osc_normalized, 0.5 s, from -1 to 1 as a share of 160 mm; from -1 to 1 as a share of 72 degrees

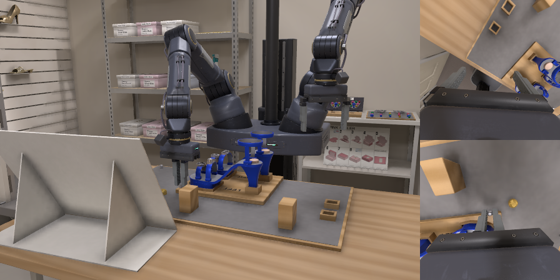R 576 -113 837, 0 0 -100, -5 -100 0, 12. L 401 270 994, 0 0 -100, 50 -87 0, 110. Base. Camera 1524 409 1199, -89 -40 -22, -40 91 -2

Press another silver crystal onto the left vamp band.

[-0.391, 0.301, 0.514, 0.000, -0.002, 0.021, 0.88, 0.000, 0.000, 0.000, 0.000, 0.000, 0.000, -0.99, 0.000, 0.000, 0.000]
